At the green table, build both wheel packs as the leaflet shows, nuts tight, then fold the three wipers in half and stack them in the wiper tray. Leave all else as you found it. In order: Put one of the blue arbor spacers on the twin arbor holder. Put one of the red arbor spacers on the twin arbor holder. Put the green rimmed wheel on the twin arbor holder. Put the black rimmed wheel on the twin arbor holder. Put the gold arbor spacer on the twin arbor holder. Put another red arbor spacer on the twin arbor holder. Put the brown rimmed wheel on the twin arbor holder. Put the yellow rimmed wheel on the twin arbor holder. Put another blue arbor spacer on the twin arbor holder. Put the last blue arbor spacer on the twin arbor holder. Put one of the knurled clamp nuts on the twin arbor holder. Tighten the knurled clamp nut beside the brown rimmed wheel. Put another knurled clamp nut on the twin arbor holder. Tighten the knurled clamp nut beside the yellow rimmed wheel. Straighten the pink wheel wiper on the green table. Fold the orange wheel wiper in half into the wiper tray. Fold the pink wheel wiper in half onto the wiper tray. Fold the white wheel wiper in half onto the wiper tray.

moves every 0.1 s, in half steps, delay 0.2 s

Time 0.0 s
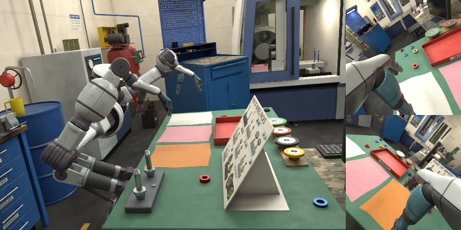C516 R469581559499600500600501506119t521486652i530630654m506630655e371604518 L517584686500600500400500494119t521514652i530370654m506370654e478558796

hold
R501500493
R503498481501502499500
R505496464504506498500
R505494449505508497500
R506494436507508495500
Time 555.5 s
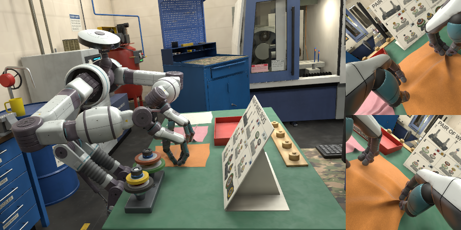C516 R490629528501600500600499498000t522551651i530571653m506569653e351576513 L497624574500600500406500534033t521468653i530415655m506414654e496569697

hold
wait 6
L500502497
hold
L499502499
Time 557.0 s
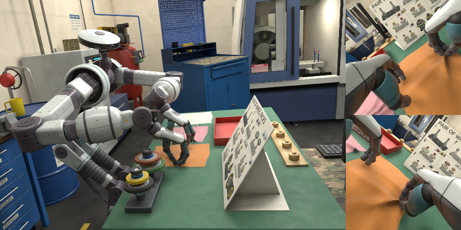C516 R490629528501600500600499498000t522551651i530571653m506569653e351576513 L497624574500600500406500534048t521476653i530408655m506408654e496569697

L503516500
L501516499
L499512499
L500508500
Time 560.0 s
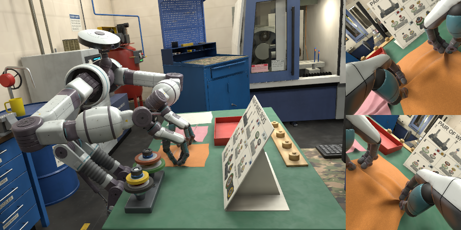C516 R490629528501600500600499498000t522551651i530571653m506568653e351576513 L497628573501600500406501534014t522455651i530423653m506420653e496571697

Lt500506502i500497501
L497506500t500506502
Lt500504501i500499501m500502500
Lt500498500i500501500m500501500
L500508500t501492498i500505499m500503499
Lt501489497i500507498m500504499
Lt501487496i500510497m500505498
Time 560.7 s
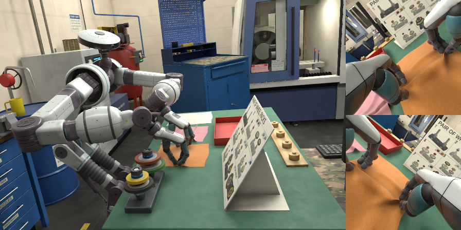C516 R490629528501600500600499498000t522551651i530571653m506568653e351576513 L497628573501600500406501534018t522460652i530422654m506420654e496571697

Lt501490497m500504499
Li500508498m500503499
Lt500496499i499507498m500502500
L497506500t500495499i499508498m500502500
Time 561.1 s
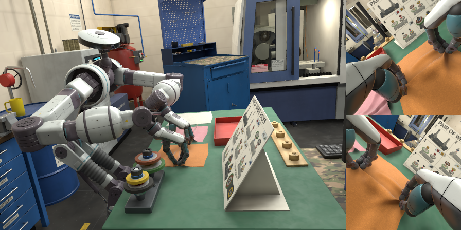C516 R490629528501600500600499498000t522551651i530570653m506568653e351576513 L497628573501600500406501534000t523447649i530427653m506425652e496571697

L497508500m500502500
Li500509498m500502500
Lt501494498i500510497m500502500
Lm500502500
Lt500493498i500510497m500502500
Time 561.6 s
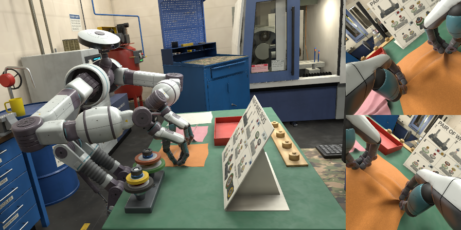C516 R490629528501600500600499498000t522551651i530571653m506568653e351576513 L497628573501600499406501534000t523446650i530427654m506428652e496571697

Li500511497
hold
Lt501492497m500502499
R499508499 L499508499i499512496
R499506499 L499506499
R499504499 L497504500
R497502500 L499502501t501491497
R497500500 L499500501
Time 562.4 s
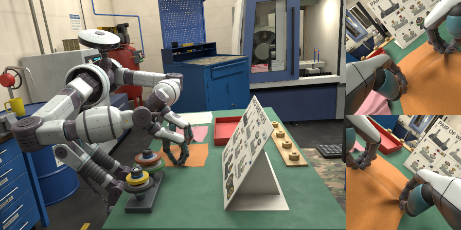C516 R490629528500600500600500498000t522551651i530571653m506568653e351576513 L497628573501600499406501534000t523446650i529428654m506431652e496571697

R499498499 L500498500m500502500
R500496500 L500496500i500512496
R500494500m500499500 L500496500
R500494500 L500494500i500512496
